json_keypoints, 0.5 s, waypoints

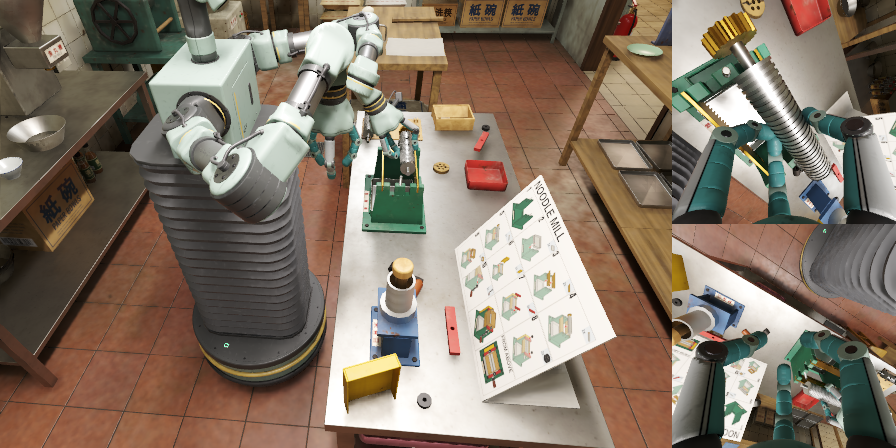R 364 -268 340, 0 0 -100, 0 100 0, 44, tips 0 -30 147, 26 15 147, -26 15 147. L 532 6 196, 52 0 -85, 85 -1 52, 28, tips 0 31 147, 5 -16 140, -5 -17 140. Base. Camera 448 -985 853, -8 72 -69, 100 9 -3
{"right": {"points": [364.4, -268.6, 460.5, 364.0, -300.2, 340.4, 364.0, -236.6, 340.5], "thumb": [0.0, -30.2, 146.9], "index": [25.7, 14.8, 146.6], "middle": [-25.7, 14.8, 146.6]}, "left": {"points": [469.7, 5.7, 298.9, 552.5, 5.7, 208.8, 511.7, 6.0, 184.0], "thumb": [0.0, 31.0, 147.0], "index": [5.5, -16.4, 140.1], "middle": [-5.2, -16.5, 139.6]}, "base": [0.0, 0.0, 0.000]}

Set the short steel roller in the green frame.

{"right": {"points": [363.4, -268.6, 460.9, 363.1, -300.5, 340.8, 363.1, -236.3, 341.0], "thumb": [0.0, -30.2, 147.0], "index": [26.3, 14.7, 146.6], "middle": [-26.4, 14.7, 146.6]}, "left": {"points": [467.4, 5.8, 295.7, 544.7, 5.6, 202.4, 517.3, 5.8, 185.3], "thumb": [0.0, -12.0, 120.4], "index": [-17.4, 9.8, 114.5], "middle": [16.5, 9.6, 115.9]}}
